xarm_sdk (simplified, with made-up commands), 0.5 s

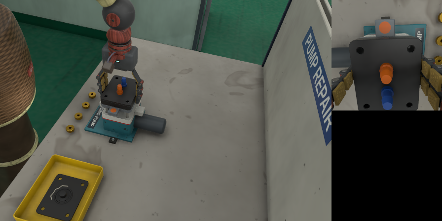R 525 -193 139, 0 0 -100, -93 36 0, 99. Camera 524 -852 737, 16 69 -71, 99 -13 10
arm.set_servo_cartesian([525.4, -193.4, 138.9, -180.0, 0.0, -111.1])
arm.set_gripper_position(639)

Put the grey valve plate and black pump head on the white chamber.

arm.set_servo_cartesian([524.6, -193.6, 132.3, -180.1, 0.1, -111.1])
arm.set_gripper_position(555)
